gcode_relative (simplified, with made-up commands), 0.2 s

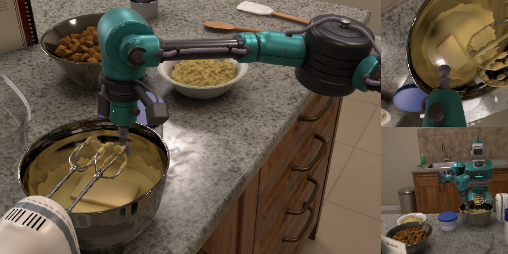R 593 -85 99, 0 17 -99, 19 97 17, 40. Camera 177 399 603, 42 -69 -59, -86 -51 -1

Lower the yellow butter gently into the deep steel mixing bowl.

G91 G1 X0.9 Y-7.0 Z39.8 A0.0 B0.2 C-0.3 S40.0
